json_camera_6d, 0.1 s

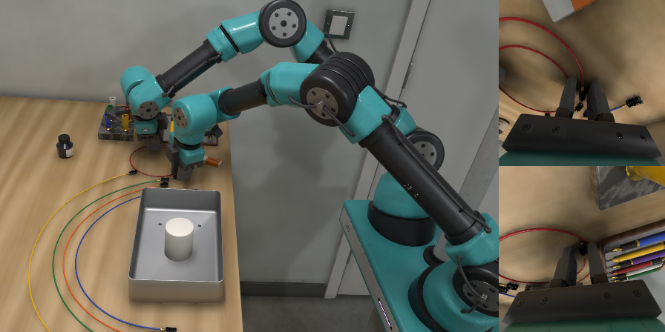R -259 -63 1414, 9 72 69, 2 -69 72, 21. L -176 13 1326, -24 72 66, 53 66 -53, 21. Camera 807, 11 -81 -57
{"right": {"position": [-0.259, -0.063, 1.414], "rotation": [-0.996, 0.054, 0.077, 0.019, -0.690, 0.724], "gripper": 0.021}, "left": {"position": [-0.176, 0.013, 1.326], "rotation": [0.811, -0.225, 0.540, 0.535, 0.659, -0.528], "gripper": 0.021}}

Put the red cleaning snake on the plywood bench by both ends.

{"right": {"position": [-0.259, -0.066, 1.412], "rotation": [-0.996, 0.054, 0.077, 0.019, -0.690, 0.723], "gripper": 0.021}, "left": {"position": [-0.175, 0.010, 1.324], "rotation": [0.811, -0.225, 0.540, 0.535, 0.659, -0.528], "gripper": 0.021}}
